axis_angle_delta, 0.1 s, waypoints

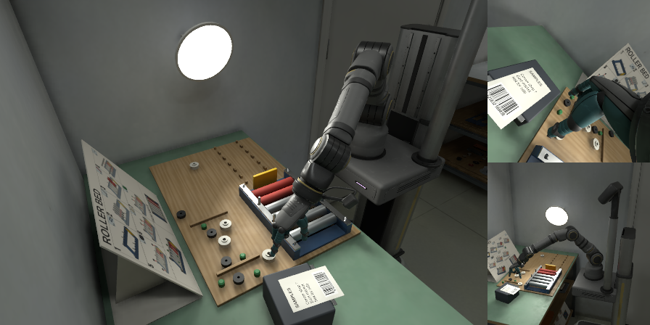R 568 260 132, -2 2 -100, 100 0 -2, 50, tips 13 -4 105, 13 81 106, 5 37 62. Base. Camera 849 615 647, -38 -74 -55, -88 47 -4

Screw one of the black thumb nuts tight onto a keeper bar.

position: 0.8 -0.4 -0.1; gripper: 4.4; thumb: 0.0 0.3 0.0; index: 0.0 -0.6 -0.1; middle: 0.0 0.0 0.0
base: 0.0 0.1 0.0
